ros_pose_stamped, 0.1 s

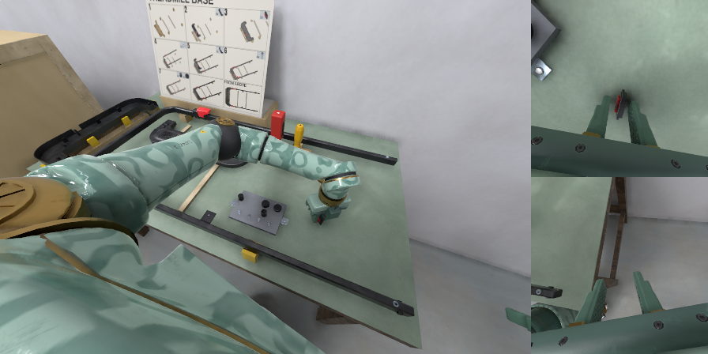R 405 -354 153, 43 25 -87, 51 -86 1, 40. L 471 34 21, 0 0 -100, 71 -70 0, 27. Base. Head 32 50. Camera 145 41 554, 54 34 -77, 53 -85 0
right_pose: {position: {x: 0.4046, y: -0.3544, z: 0.1531}, orientation: {x: -0.933, y: -0.254, z: -0.248, w: 0.064}}
right_gripper: {position: 0.0402}
left_pose: {position: {x: 0.4712, y: 0.0339, z: 0.0214}, orientation: {x: 0.923, y: 0.384, z: 0.000, w: 0.001}}
left_gripper: {position: 0.0267}
base: {forward: 0.0000, left: 0.0000, turn_left: 0.000}
head: {pan: 0.560, tilt: 0.873}

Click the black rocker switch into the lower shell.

right_pose: {position: {x: 0.4046, y: -0.3542, z: 0.1531}, orientation: {x: -0.933, y: -0.254, z: -0.248, w: 0.064}}
left_pose: {position: {x: 0.4712, y: 0.0337, z: 0.0210}, orientation: {x: 0.923, y: 0.384, z: 0.000, w: 0.001}}
left_gripper: {position: 0.0000}
base: {forward: 0.0000, left: -0.0001, turn_left: 0.000}
head: {pan: 0.558, tilt: 0.873}
